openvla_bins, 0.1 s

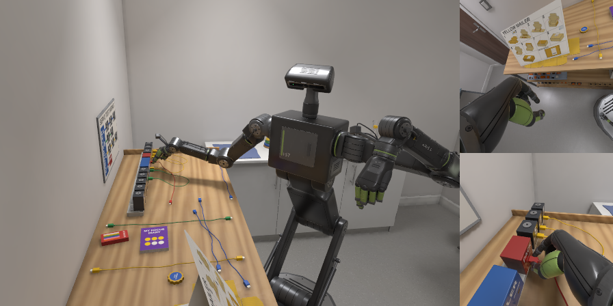R -447 46 1922, -66 72 22, -10 -38 92, 2, tips 13 35 124, 16 59 125, 7 45 62, -10 43 56, -22 42 51. L 383 140 933, 11 85 52, 70 -44 57, 7, tips 15 -31 125, 16 -62 126, 6 -44 74, -10 -40 65, -22 -39 59. Base. Camera 781, 3 -94 -35

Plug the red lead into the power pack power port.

128 128 128 128 128 128 0 129 131 127 129 126 126 128 128 129 128 128 128 128 128 128 128 128 128 128 128 128 18 128 128 128 128 128 128 128 128 128 128 128 128 128 128 128 128 128 128
